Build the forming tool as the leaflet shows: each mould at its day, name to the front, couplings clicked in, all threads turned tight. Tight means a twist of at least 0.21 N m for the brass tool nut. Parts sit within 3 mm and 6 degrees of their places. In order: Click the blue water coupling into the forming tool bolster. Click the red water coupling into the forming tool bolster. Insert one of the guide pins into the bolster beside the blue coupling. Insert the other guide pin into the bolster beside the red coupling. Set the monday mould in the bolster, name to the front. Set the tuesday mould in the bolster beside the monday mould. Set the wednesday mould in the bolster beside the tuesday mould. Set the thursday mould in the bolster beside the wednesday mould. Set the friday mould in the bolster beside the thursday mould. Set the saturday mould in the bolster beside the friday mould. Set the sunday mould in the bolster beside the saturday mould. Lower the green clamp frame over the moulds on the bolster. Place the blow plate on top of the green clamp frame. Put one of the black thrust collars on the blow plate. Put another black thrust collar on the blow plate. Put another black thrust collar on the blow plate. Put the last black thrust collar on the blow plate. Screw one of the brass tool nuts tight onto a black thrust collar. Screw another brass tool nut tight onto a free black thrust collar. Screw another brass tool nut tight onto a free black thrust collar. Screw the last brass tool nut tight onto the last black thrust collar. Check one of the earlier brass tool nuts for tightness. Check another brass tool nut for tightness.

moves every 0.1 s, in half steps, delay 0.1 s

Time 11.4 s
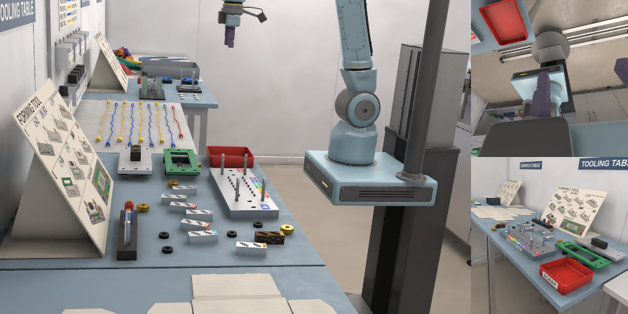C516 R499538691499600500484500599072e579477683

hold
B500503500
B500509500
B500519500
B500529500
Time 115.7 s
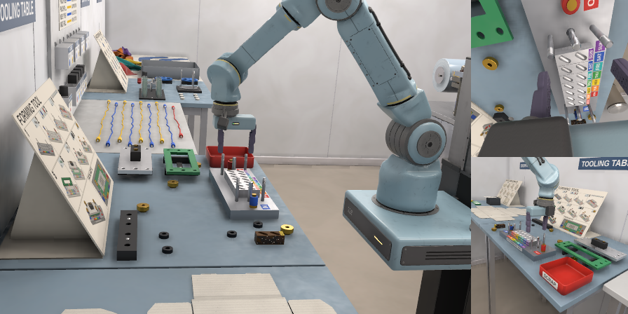C516 R495593601499600500598501518069e556495578

R435502587500504500500
R435522587
R439532582
R447544573500502500500
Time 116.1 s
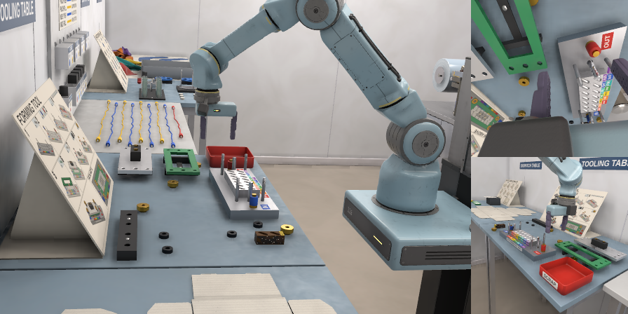C516 R482594619500600500599500516069e544506588

R459548556
R477544530501502503500
R489532512
R498516503
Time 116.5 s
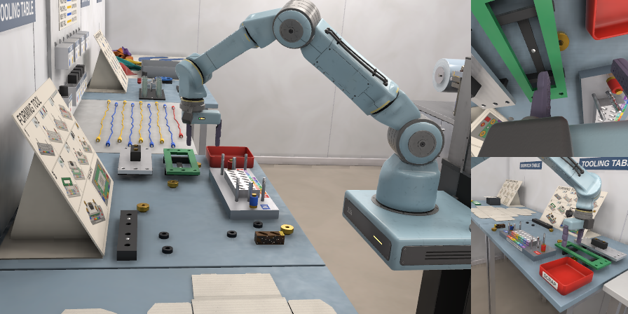C516 R475604629499600500599501515069e536515594

hold
hold
hold
R498512499500500500464
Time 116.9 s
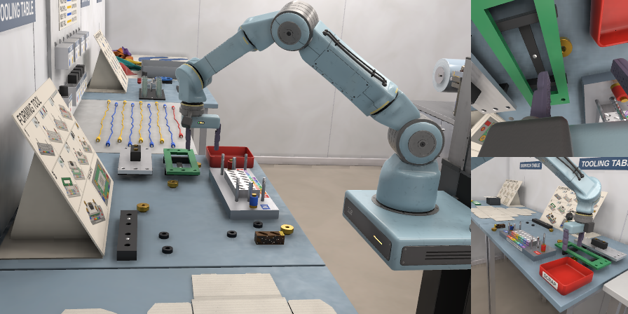C516 R474605630499600500599501515069e536515594

R499524497
R498534496
R498534499
R499528502
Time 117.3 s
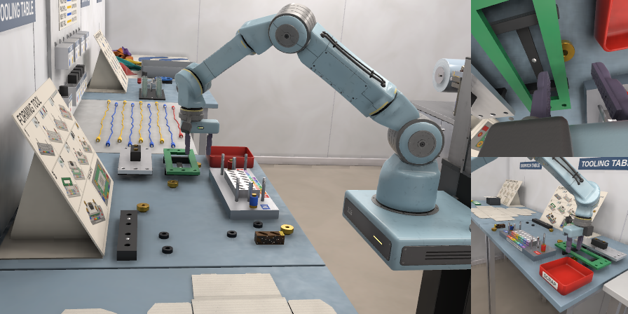C516 R474610629499600500599501515034e534518594

R500520500
R503512499
R504506501
hold
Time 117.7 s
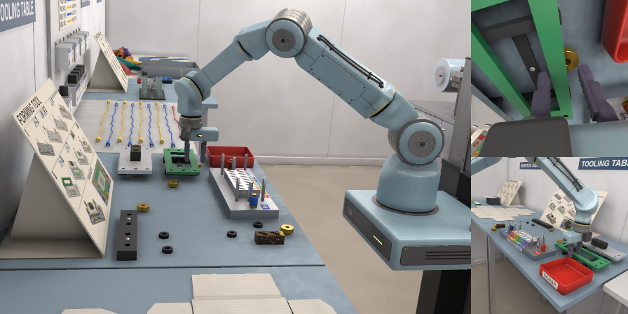C516 R474614629499600500599501515033e533519594

hold
R500502500
hold
R500500500
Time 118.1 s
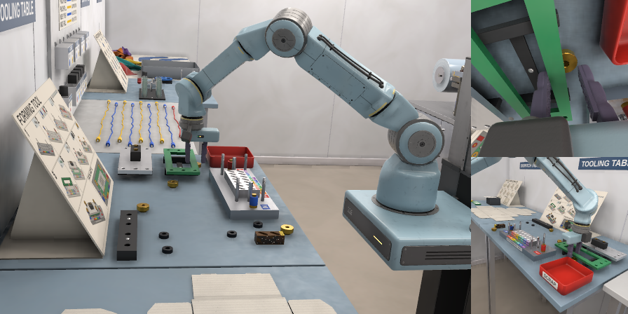C516 R475615629499600500599501515033e533519594

hold
R500500500501500498468
hold
R500500500500500500500
hold
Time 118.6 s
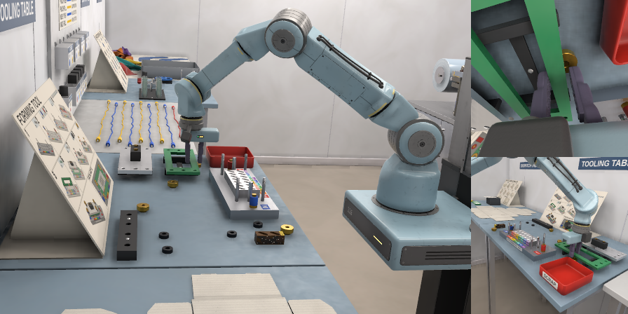C516 R475615629499600500599500515018e533519594

hold
hold
hold
hold
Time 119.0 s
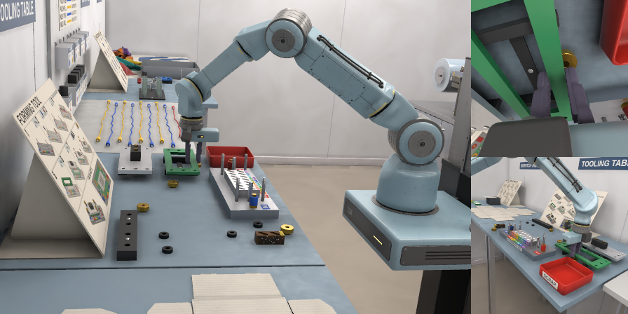C516 R475615629499600500599501515018e533519594

R501490498
R501476498
R508454491
R520436478
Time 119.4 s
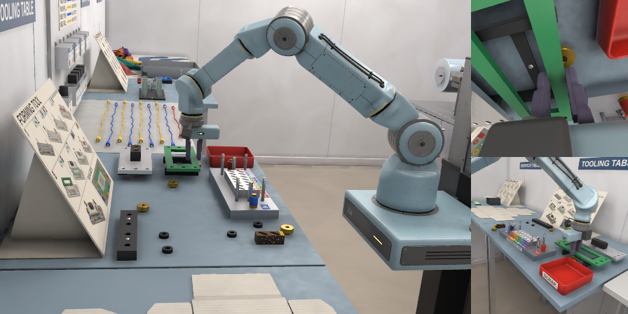C516 R475610629499600500599501515018e535516593

R537430457
R552438439500498500500
R563456427
R568468418500498500500
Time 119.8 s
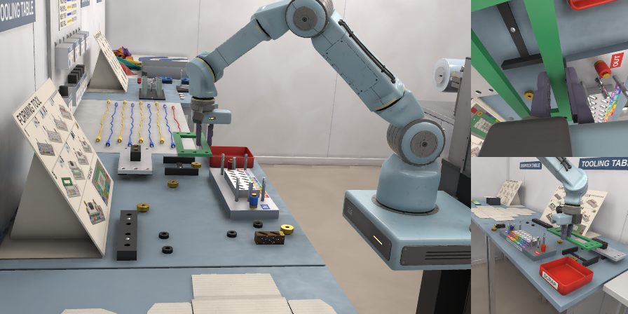C516 R484598619499600500599501516018e543506587

R571478418500498500500
R572486416
R572490416500498500500
R571492418
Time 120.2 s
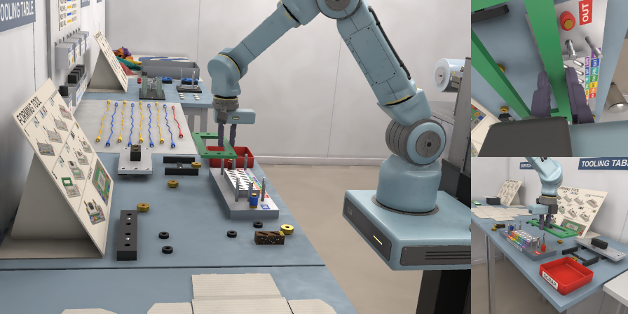C516 R501594599499600500599501517018e561492575

R570496420498498499500
R563502427498498499500
R550510442500498500500
R531518466
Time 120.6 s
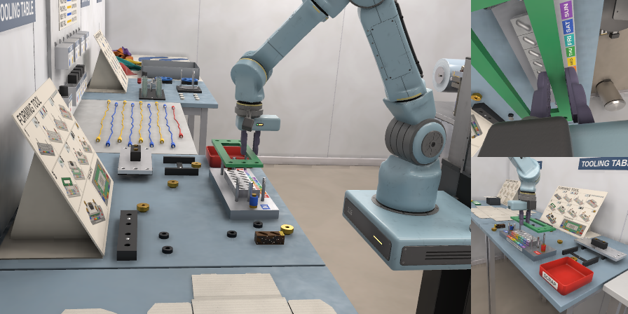C516 R515595583499600500598501518018e572487570

R513518485
R503510495
hold
hold
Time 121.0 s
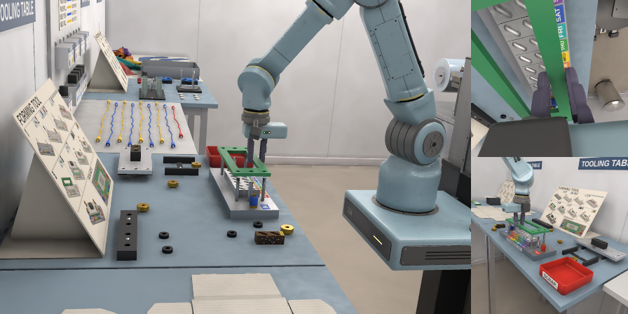C516 R517597581499600500598501518018e572487569

R503506499500498500500
R504510501
R503512499
R500510500
R500510500
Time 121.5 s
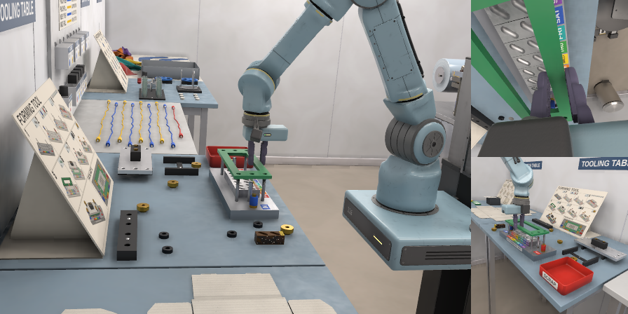C516 R517600581500600500598500519018e570488569

R502510501
R500510500
R500508500
R500512500
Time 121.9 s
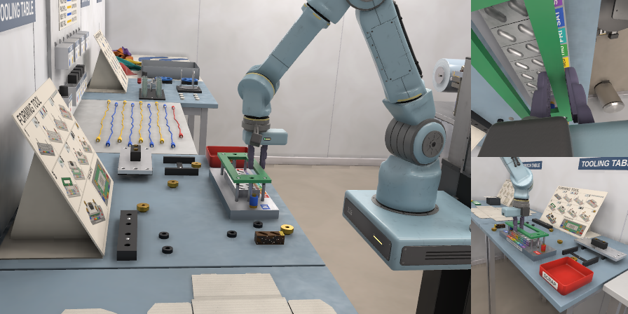C516 R517602581500600500598500519018e568489568

R500516500
R500518500
R501518498
R500516500
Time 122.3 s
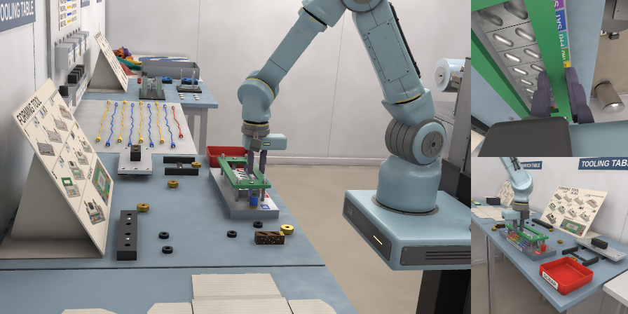C516 R517605581500600500598500519018e566490568

R500514500
R500510500
R501508498
hold
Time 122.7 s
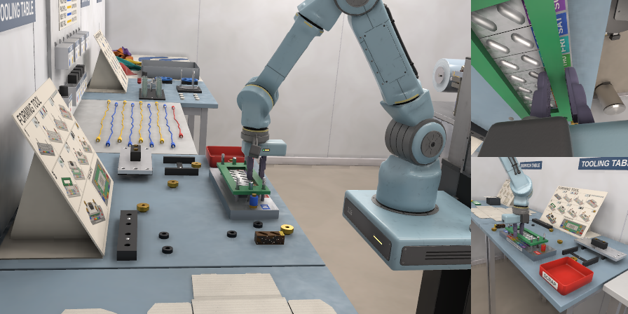C516 R517609581500600500598500519018e564492568

hold
R500498500
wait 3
R500500500500500500524
hold
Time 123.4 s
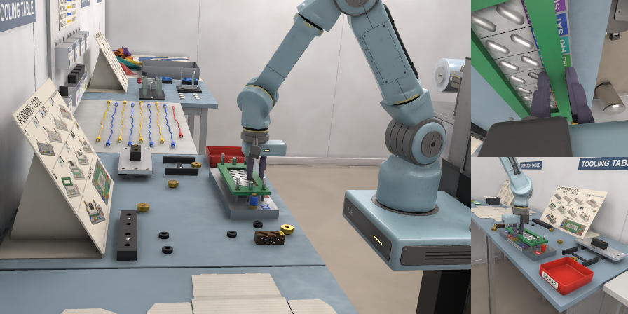C516 R517609581500600500598500519018e564492568

hold
hold
hold
hold
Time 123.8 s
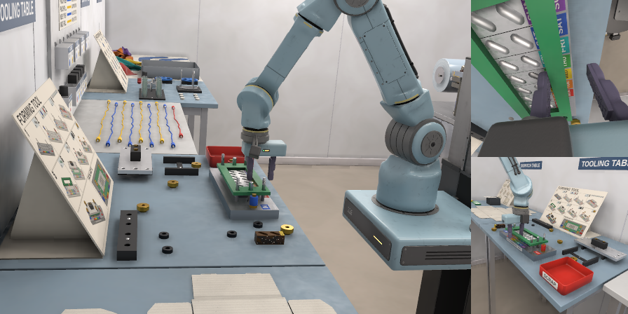C516 R517609581500600500598500519042e564492568

hold
R497490501
R494476501498496499500
R479458510498476499500
R458446522498450499500
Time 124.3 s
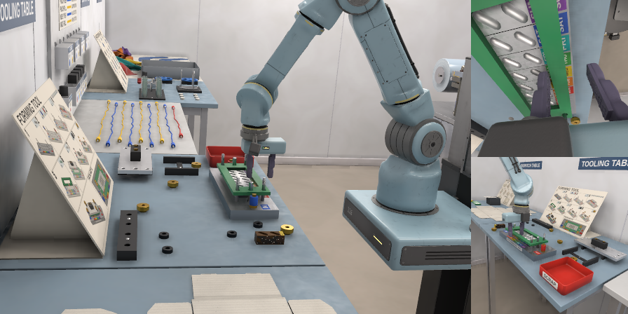C516 R516605581500600499597500522042e566490570

R439450536497428498500
R429466543497414498500
R423482544497408498500
R423490544497406498500
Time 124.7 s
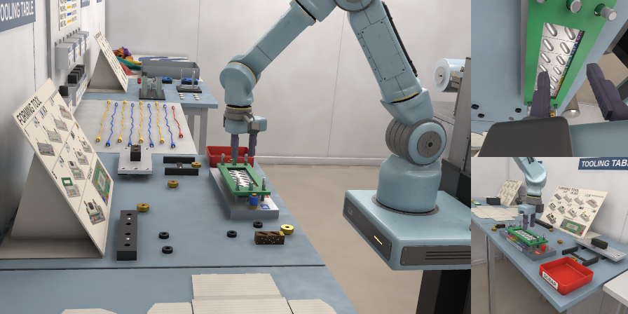C516 R502596589502600498570500571042e560492580

R422496546497406498500
R422500546498406496500
R424502547498406496500
R424502547499406497500
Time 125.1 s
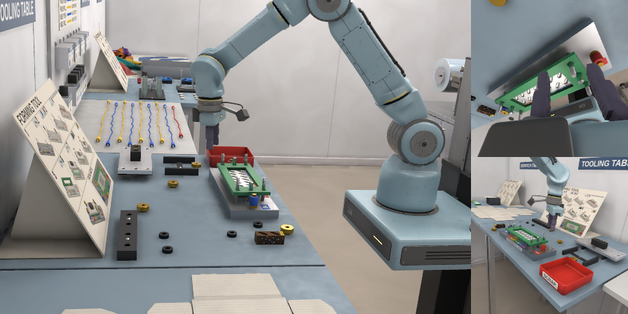C516 R488595598506600499516500599042e552499588

R421502548501406498500
R419502546502406497500
R422500546502406497500
R421500548502404497500
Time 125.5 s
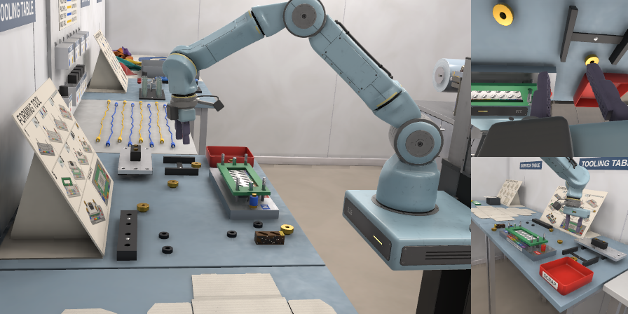C516 R469595610507600506440500580042e538514599

R425502545503410499500
R426502544503412499500
R428506540503416499500
R431516537503420499500
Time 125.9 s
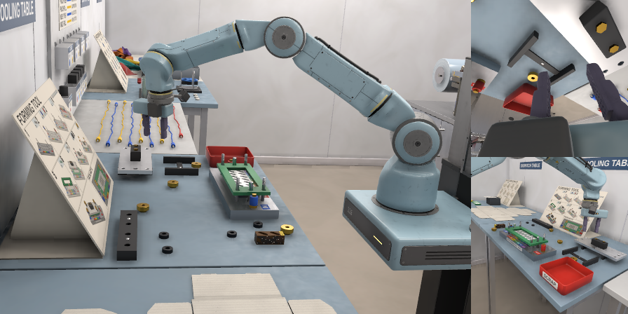C516 R452595620503599512403500526042e529529605

R445524530502436501500
R468528519502460501500
R487520508502482501500
R494510501
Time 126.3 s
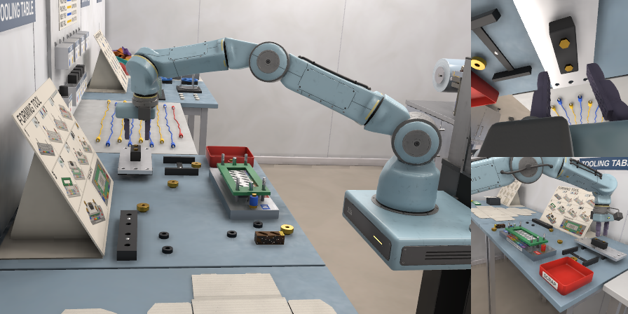C516 R443600625498599514401500486042e524541608

hold
hold
R499502497
R498512496
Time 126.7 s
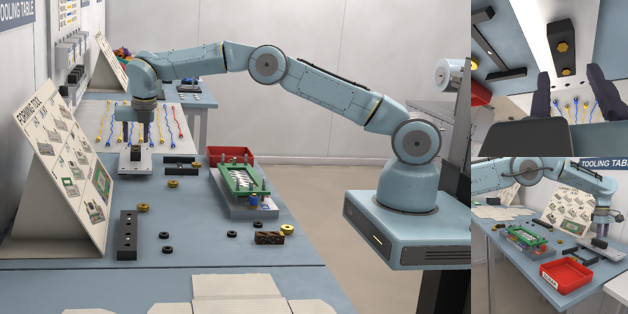C516 R442601625498599514401500485042e524541608

R496526495
R496530495
R499526497
R500524500
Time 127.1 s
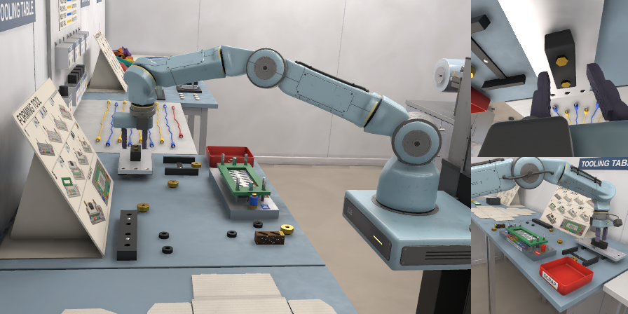C516 R442605624498599514401500485042e523543607

R499524502
R496518499
R496510499
R496504499
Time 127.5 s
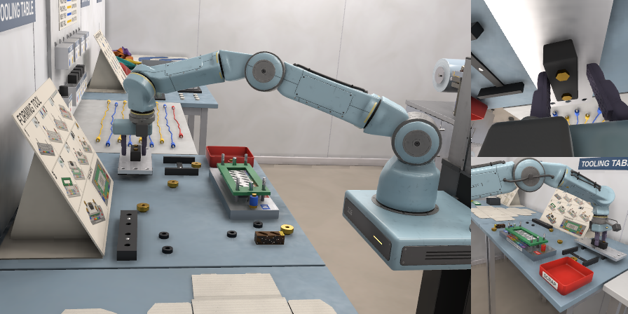C516 R441610624498599514401500485042e522546607

hold
hold
R500500500500500500460
R500500500500500500460
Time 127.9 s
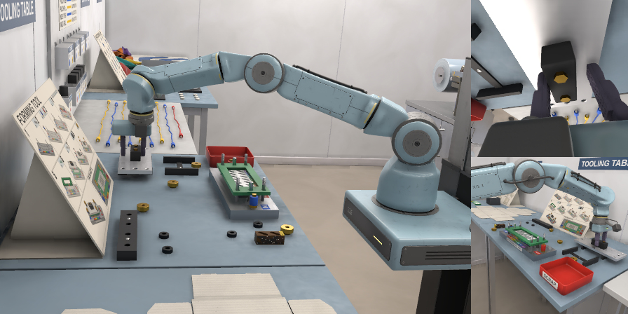C516 R441610624498599514401500485039e522546607

R500500500500500500462
hold
hold
hold
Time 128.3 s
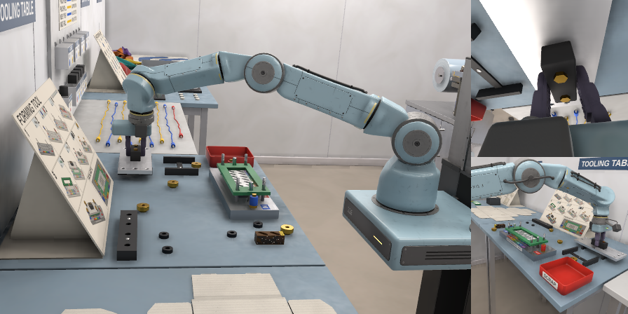C516 R441610624498599514401500485028e522546607

R500498500
R500486500
R504470498
R517446490501500503500
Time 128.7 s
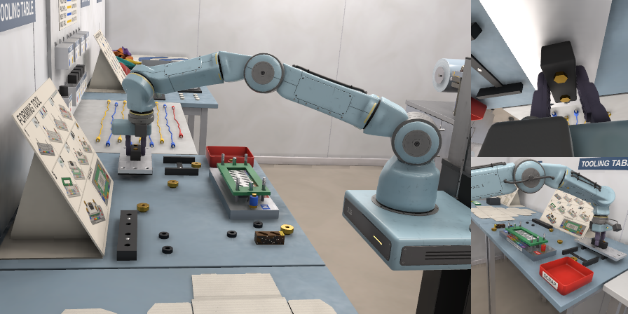C516 R441608624498599514401500485028e522545607

R532430481
R549434471
R563450461
R572464455500498500500
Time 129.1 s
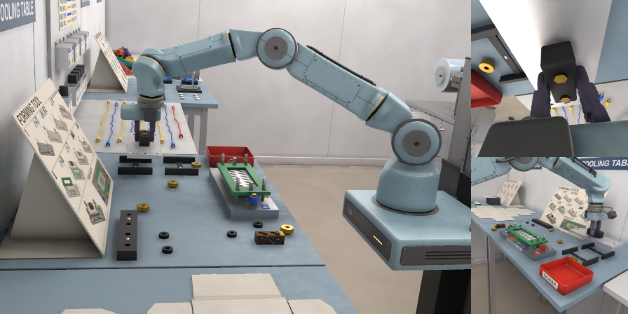C516 R451596618497599514401499485028e531525606

R575472455e556416493
R576480453
R579486452500498500500
R581488449
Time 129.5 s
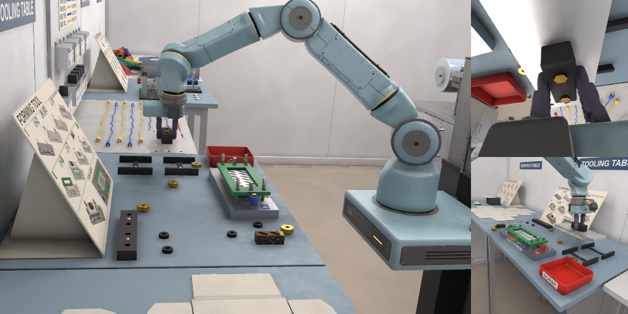C516 R468593608497599514401499483028e543508603

R580490451
R579490452
R579490452500498500500
R579490452
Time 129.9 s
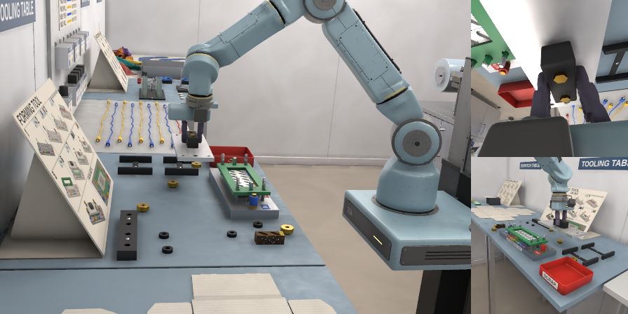C516 R483592599497599514401499483028e552499599

R580490451
R577490451499498502500
R576490453
R575494455
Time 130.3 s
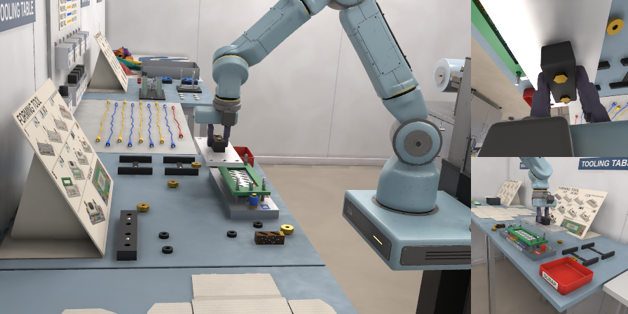C516 R502590587496599514402499481028e566489593

R569498460
R550508469
R530512482
R513510492
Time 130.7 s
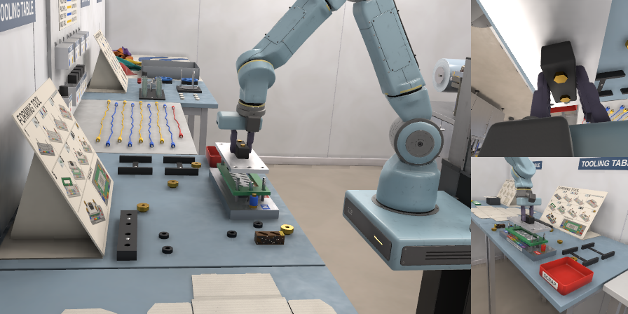C516 R513592580496599514402499481028e572485589

R504500498500498500500
R500496500
hold
hold
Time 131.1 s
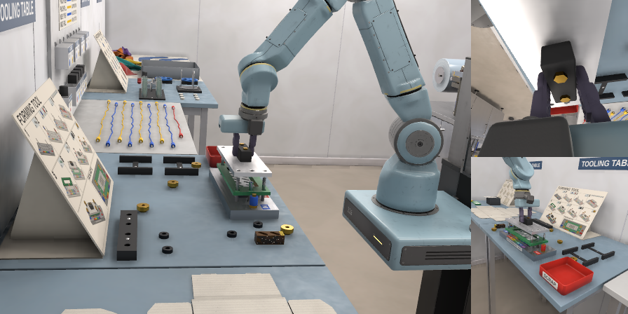C516 R514593580496599514402499480028e572486589

R502500501
R503506502
R502508501
R500506500
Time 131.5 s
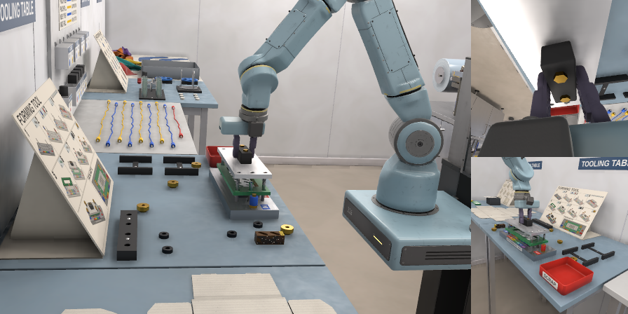C516 R514595581496599514402499481028e571486589

R500506500
R500508500
R501510498
R501510498
